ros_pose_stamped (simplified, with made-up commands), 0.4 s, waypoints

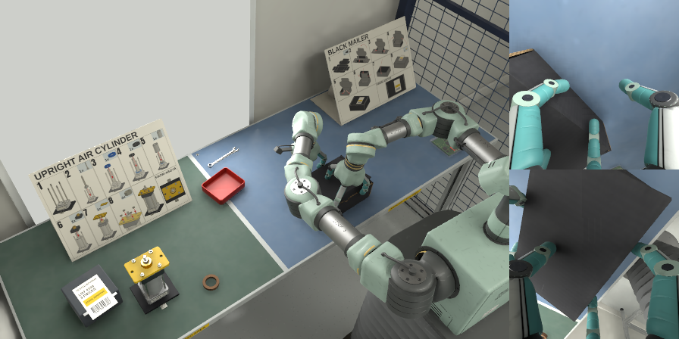R 487 10 91, 12 1 -99, -99 -7 -12, 120, tips 0 -70 147, 59 34 147, -59 31 147. L 656 38 64, 11 -13 -99, 99 7 10, 84, tips 0 50 147, 43 -25 146, -43 -25 146. Base. Camera -219 783 1318, 57 -35 -75, -51 -86 2
right_pose: {position: {x: 0.4873, y: 0.0104, z: 0.0914}, orientation: {x: -0.730, y: 0.681, z: -0.040, w: 0.046}}
right_gripper: {position: 0.1204}
right_thumb: {thumb_x: 0.0000, thumb_y: -0.0697, thumb_z: 0.1468}
right_index: {index_x: 0.0590, index_y: 0.0342, index_z: 0.1467}
right_middle: {middle_x: -0.0594, middle_y: 0.0306, middle_z: 0.1469}
left_pose: {position: {x: 0.6558, y: 0.0381, z: 0.0640}, orientation: {x: 0.682, y: 0.727, z: -0.012, w: 0.085}}
left_gripper: {position: 0.0837}
left_thumb: {thumb_x: 0.0000, thumb_y: 0.0500, thumb_z: 0.1468}
left_index: {index_x: 0.0426, index_y: -0.0250, index_z: 0.1463}
left_middle: {middle_x: -0.0433, middle_y: -0.0253, middle_z: 0.1461}
base: {forward: 0.0000, left: 0.0000, turn_left: 0.000}

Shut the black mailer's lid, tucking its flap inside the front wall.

right_pose: {position: {x: 0.4806, y: 0.0099, z: 0.0705}, orientation: {x: -0.729, y: 0.682, z: -0.036, w: 0.037}}
right_gripper: {position: 0.1259}
right_thumb: {thumb_x: 0.0000, thumb_y: -0.0710, thumb_z: 0.1474}
right_index: {index_x: 0.0609, index_y: 0.0352, index_z: 0.1467}
right_middle: {middle_x: -0.0613, middle_y: 0.0349, middle_z: 0.1469}
left_pose: {position: {x: 0.6545, y: 0.0375, z: 0.0634}, orientation: {x: 0.679, y: 0.729, z: -0.013, w: 0.086}}
left_gripper: {position: 0.0864}
left_thumb: {thumb_x: 0.0000, thumb_y: 0.0497, thumb_z: 0.1462}
left_index: {index_x: 0.0430, index_y: -0.0298, index_z: 0.1463}
left_middle: {middle_x: -0.0435, middle_y: -0.0257, middle_z: 0.1469}
base: {forward: -0.0001, left: -0.0001, turn_left: 0.000}
